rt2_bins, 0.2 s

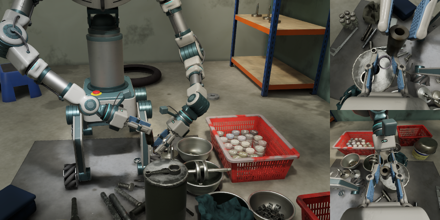R 461 127 395, 2 89 -46, 100 -2 0, 28. L 474 163 317, 11 -71 -69, -99 -16 0, 35. Camera 1444 1 906, -90 18 -41, 19 98 0

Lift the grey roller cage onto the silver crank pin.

0 129 130 127 129 128 129 254 121 128 126 128 128 107 189
